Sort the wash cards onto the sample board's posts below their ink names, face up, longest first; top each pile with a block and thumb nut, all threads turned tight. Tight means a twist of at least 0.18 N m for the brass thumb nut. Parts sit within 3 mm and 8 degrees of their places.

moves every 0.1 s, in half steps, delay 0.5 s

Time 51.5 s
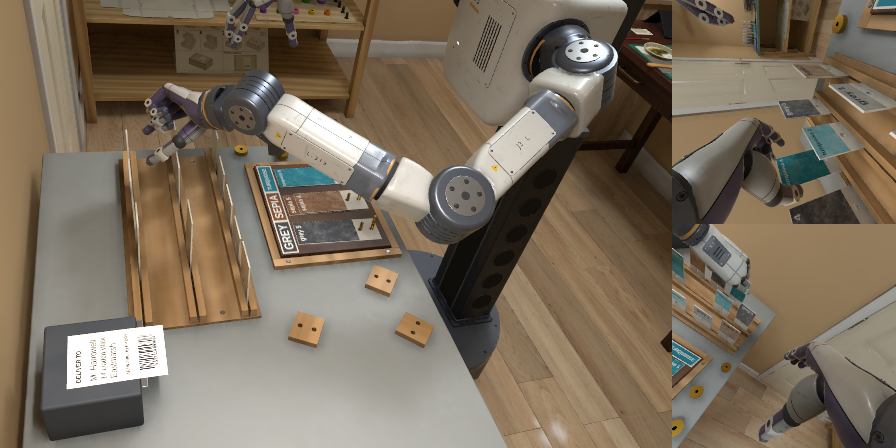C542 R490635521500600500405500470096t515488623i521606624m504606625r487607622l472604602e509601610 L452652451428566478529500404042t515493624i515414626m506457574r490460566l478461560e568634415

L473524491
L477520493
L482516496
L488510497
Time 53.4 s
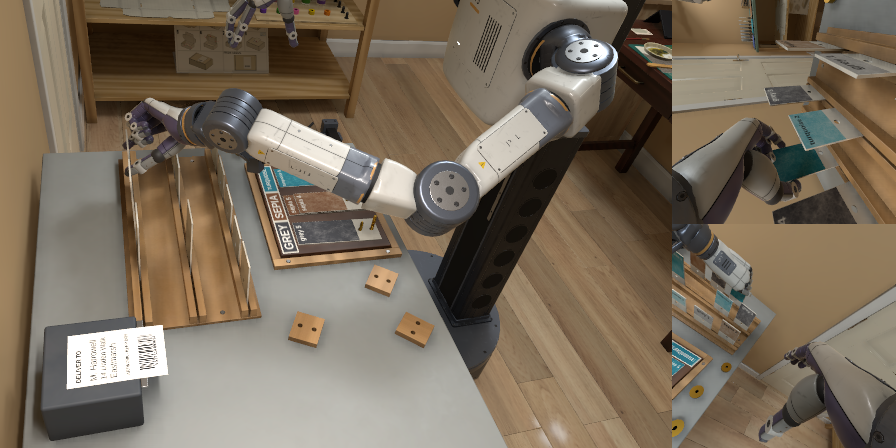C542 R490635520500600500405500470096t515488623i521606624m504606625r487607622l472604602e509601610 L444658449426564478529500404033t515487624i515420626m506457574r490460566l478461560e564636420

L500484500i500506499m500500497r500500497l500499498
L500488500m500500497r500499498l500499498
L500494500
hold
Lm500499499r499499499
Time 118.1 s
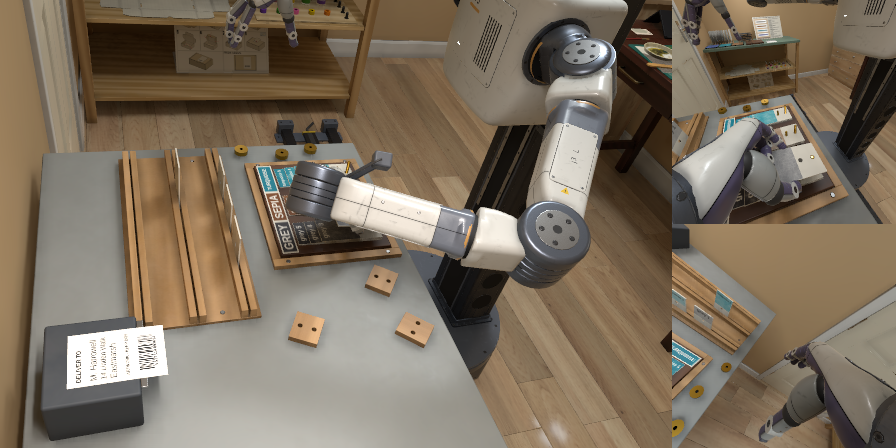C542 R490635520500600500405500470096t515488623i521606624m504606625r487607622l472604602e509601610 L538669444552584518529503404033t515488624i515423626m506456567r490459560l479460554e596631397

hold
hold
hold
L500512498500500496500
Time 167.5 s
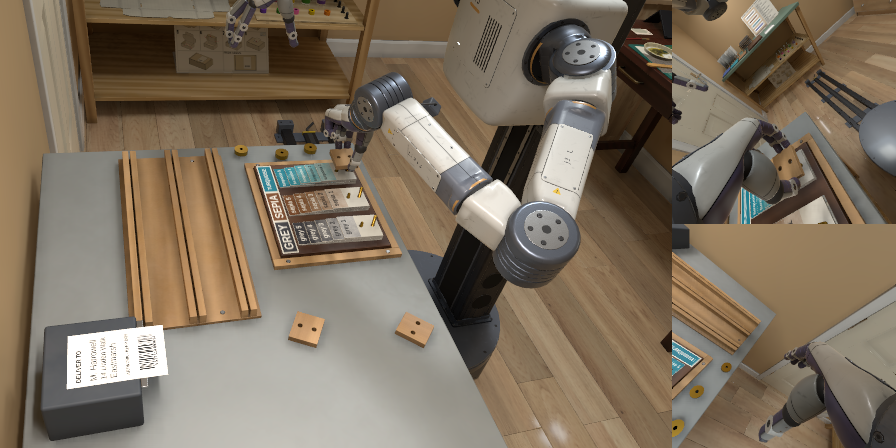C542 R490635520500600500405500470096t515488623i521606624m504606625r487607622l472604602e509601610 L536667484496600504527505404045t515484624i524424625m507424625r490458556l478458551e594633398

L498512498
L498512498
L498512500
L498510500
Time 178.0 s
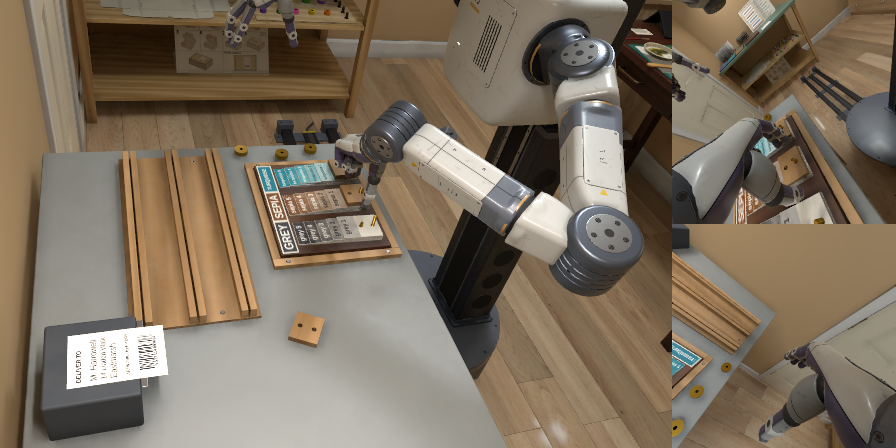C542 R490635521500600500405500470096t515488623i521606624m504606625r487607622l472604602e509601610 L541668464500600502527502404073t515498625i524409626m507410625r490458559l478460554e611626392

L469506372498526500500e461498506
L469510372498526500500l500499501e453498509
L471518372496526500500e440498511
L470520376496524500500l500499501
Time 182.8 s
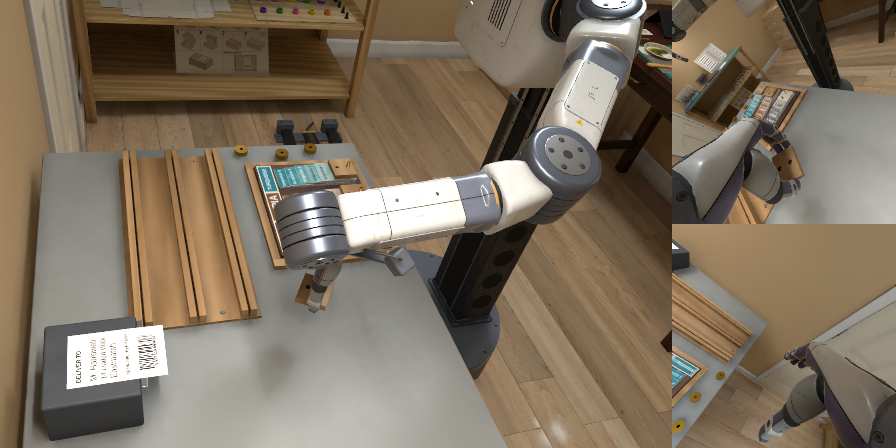C542 R490611521500600500405500470096t515488623i521606624m504606625r487607622l472604602e509579610 L523657390500600499477499403045t515485624i524425626m507425626r490458556l478458551e587604399

R500464500e500462500 L500464500e500462500
R500462500e500462500 L500462500e500462502
R500470500e500464500 L500468500e498462502
R500480500e500474500 L500480500e498472502
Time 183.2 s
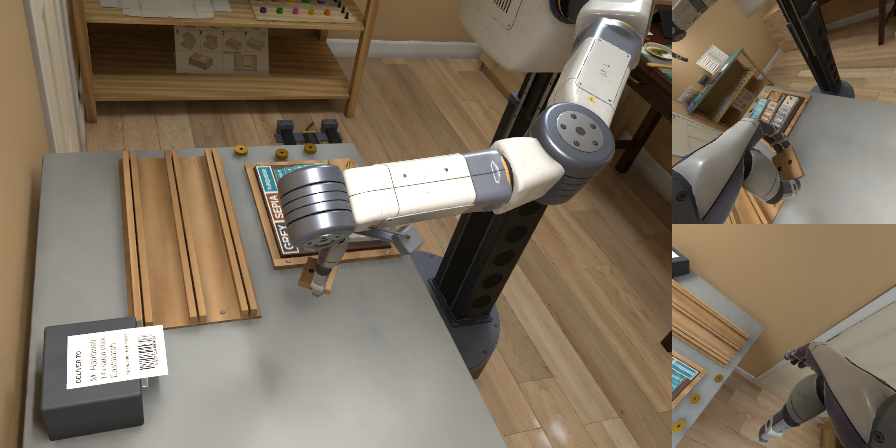C542 R490602521500600500405500470096t515488623i521606624m504606625r487607622l472604602e509570610 L523648390500600499477499403045t515485624i524425626m507425626r490458556l478458551e587595398

hold
hold
hold
hold
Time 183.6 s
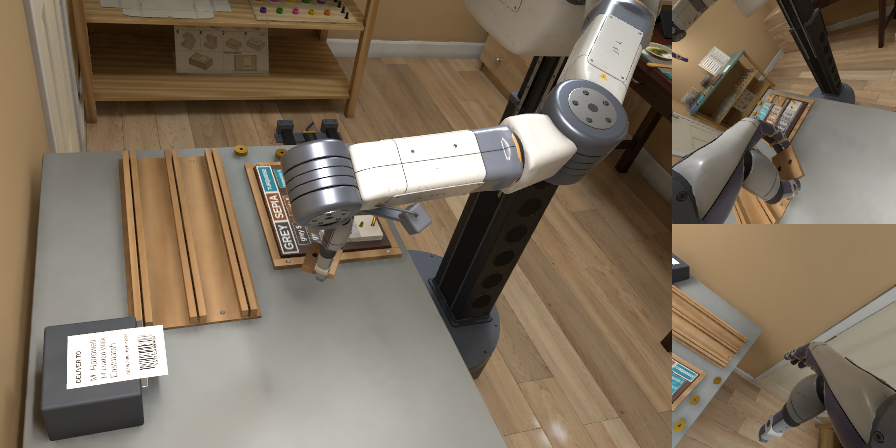C542 R490595521500600500405500470096t515488623i521606624m504606625r487607622l472604602e509562610 L523640390500600499477499403045t515485624i524425626m507425626r490458556l478458551e587588399

hold
L508504519500496500500
L517510542500492500500
L530522570500486500500
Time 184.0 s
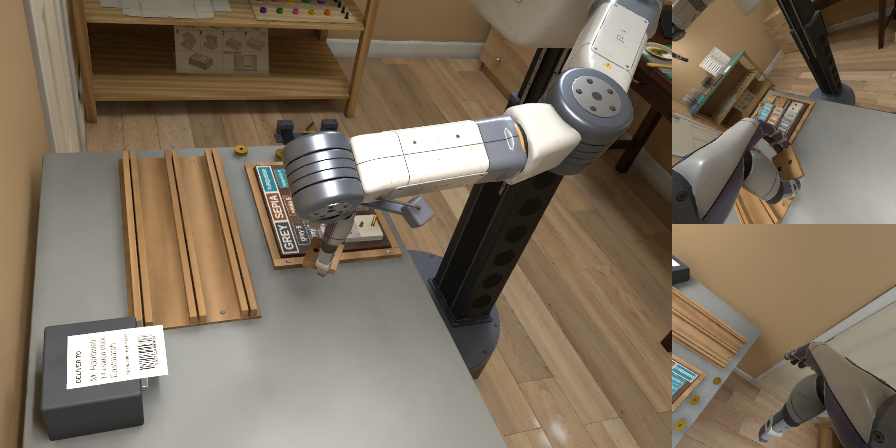C542 R490593520500600500405500470096t515488623i521606624m504606625r487607622l472604602e509559611 L523639390500600499477499403045t515485624i524425626m507425626r490458556l478458551e587584399

L538530591500478500500
L546538606502472500500
L548540608502470500500
L546542610502468502500e576496487
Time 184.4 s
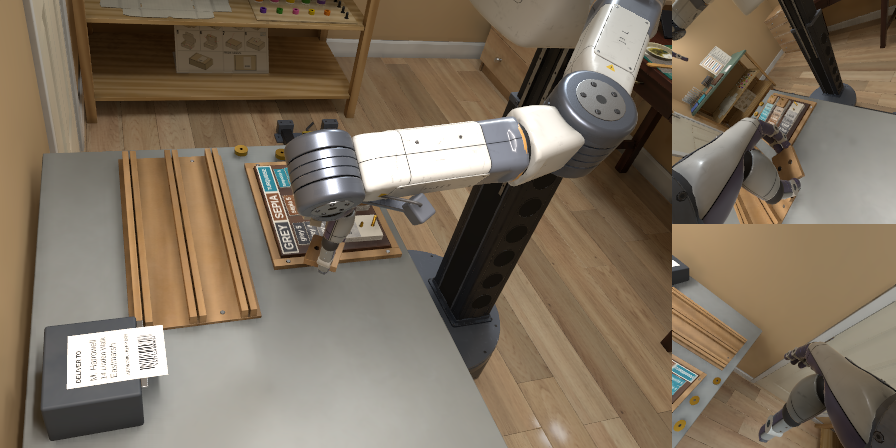C542 R490593521500600500405500470096t515488623i521606624m504606625r487607622l472604602e509559611 L524640392500600499479499402045t515485624i524425626m507425626r490458556l478458551e588585398

L544546610502468502500
L544548606504470500500
L544550604504472500500
L536546589502476500500
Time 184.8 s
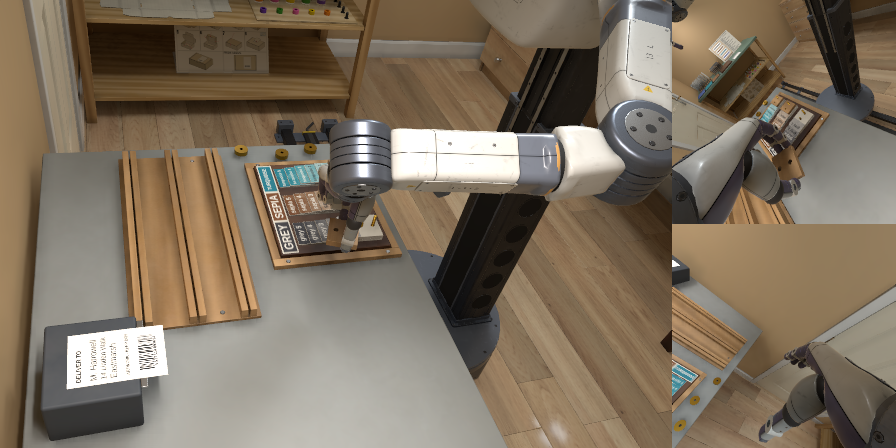C542 R490593520500600500405500470096t515488623i521606624m504606625r487607622l472604602e509559611 L533647411500600499495499400045t515485624i524425626m507425626r490458556l478458551e604589394

L530542572502480500500
L519534546502488502500
L511526527502494502500
L505514511500496500500
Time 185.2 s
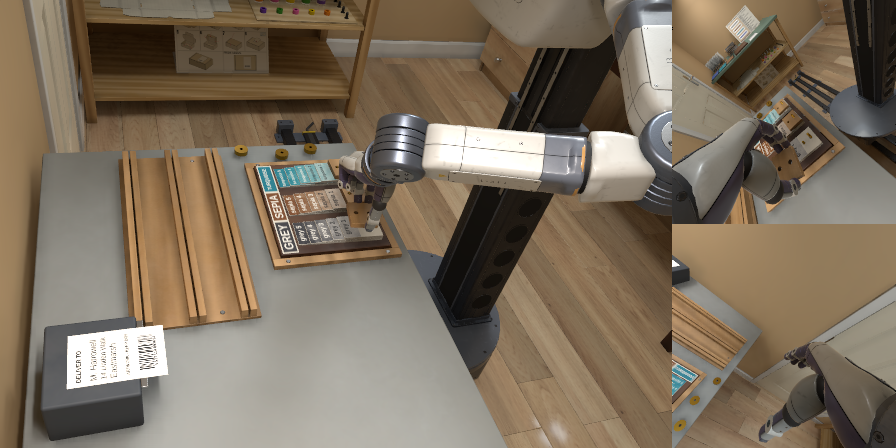C542 R490593521500600500405500470096t515488623i521606624m504606625r487607622l472604602e509559611 L543657436500600499519499402045t515485624i524425626m507425626r490458556l478458551e620589392

L502506502500498500500
hold
hold
hold
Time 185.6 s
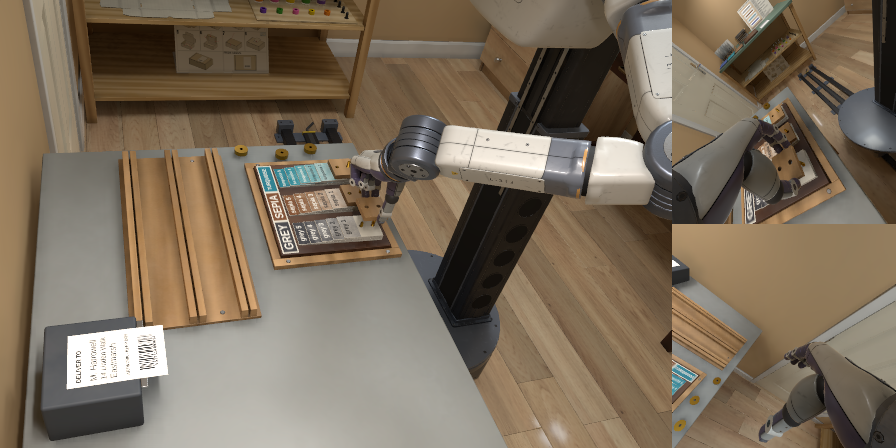C542 R490593521500600500405500470096t515488623i521606624m504606625r487607622l472604602e509559611 L548665447500600500529500404045t515485624i524425626m507425626r490458556l478458551e622591393

L498504500502502500500
L498508500504502500500
L498510500
L500510498
L500510500500502500500
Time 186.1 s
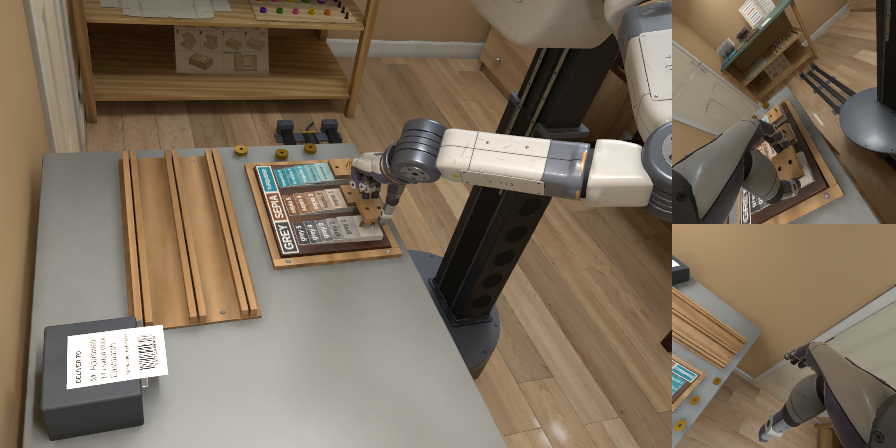C542 R490593521500600500405500470096t515488623i521606624m504606625r487607622l472604602e509559611 L548665447500600500530500404045t515485624i524425626m507425626r490458556l478458551e623591393

L500510500
L500510500
L500512500
L500512500
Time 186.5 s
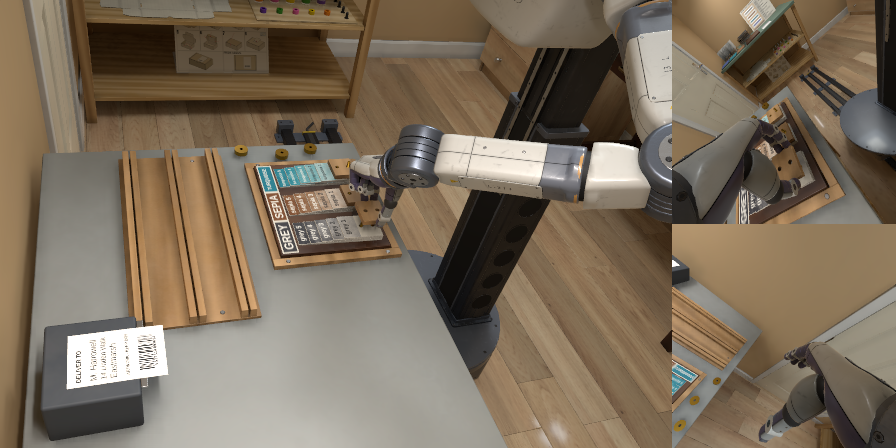C542 R490593521500600500405500470096t515488623i521606624m504606625r487607622l472604602e509559611 L547667447500600502529502404045t515485624i524425626m507425626r490458556l478458551e622593393

L500510500
L500510500
L500510500
L500510500
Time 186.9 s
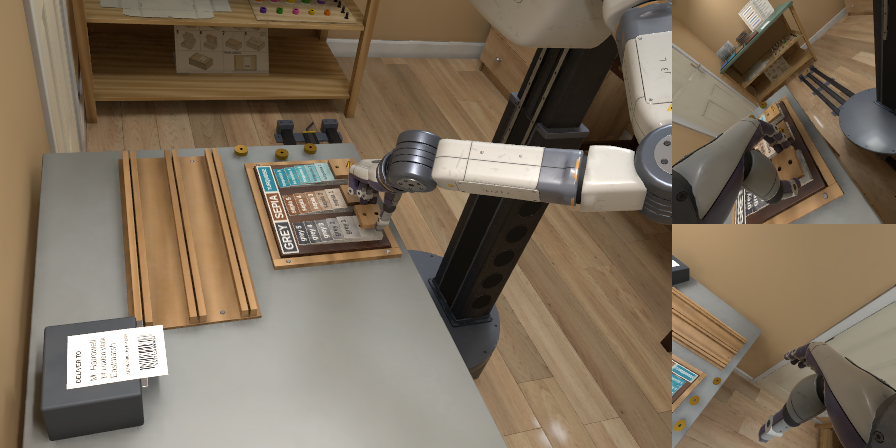C542 R490593521500600500405500470096t515488623i521606624m504606625r487607622l472604602e509559611 L547670447500600502528502404045t515485624i524425626m507425626r490458556l478458551e622594394

L500510500
hold
hold
hold
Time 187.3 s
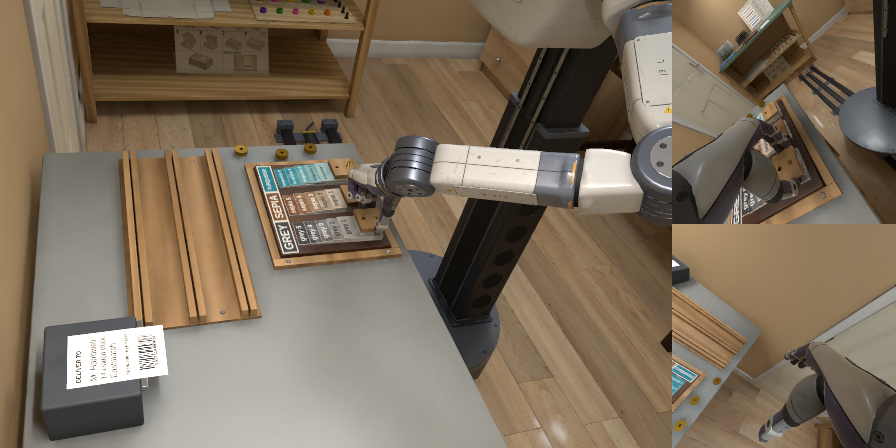C542 R490593521500600500405500470096t515488623i521606624m504606625r487607622l472604602e509559611 L548672447500600502528502404045t515485624i524425626m507425626r490458556l478458551e621594394

L500500500t501489499i499506499m500505499
Lt501500500i500501500m500501500
L500494500500498500500t500502500i500498500m500498500
L500486502500496500500t500503500i500496500m500496500
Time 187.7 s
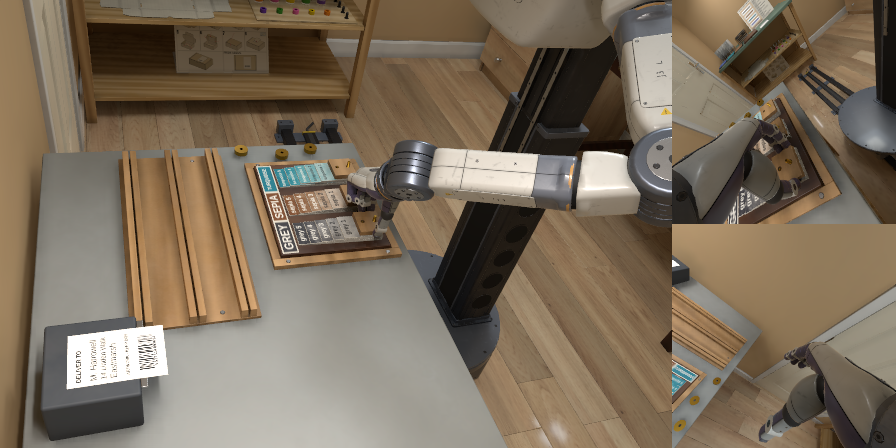C542 R490593521500600500405500470096t515488623i521606624m504606625r487607622l472604602e509559611 L548673447500600502528502404045t515485624i524425626m507425626r490458556l478458551e621595394

L500476504500494500500t500504500i500493500m500493500r500501502l500501501
L495470509500490500500t500503500m500495500r500503503l501503503
L484464532500472500500t499500500i500497500r500501506l500501504
L471462557500452498500t500498500r500501504l500501503
R500500500 L465470572500442498500r500500503l500499504
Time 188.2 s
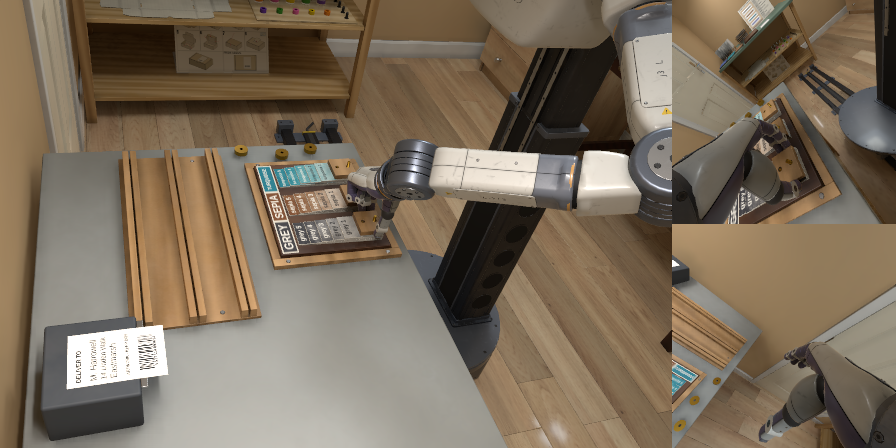C542 R490593521500600500405500470096t515488623i521606624m504606625r487607622l472604602e509559611 L547672447500600502529502404050t515488624i524423626m507422626r490458556l478458551e622595394

L463482576500440500500i500501500r500500502l501501504
L463492578500438500500m500501500r500500502
L460498580500434500500r500500502l501501502e468586547
L458500584500428500500r500500502
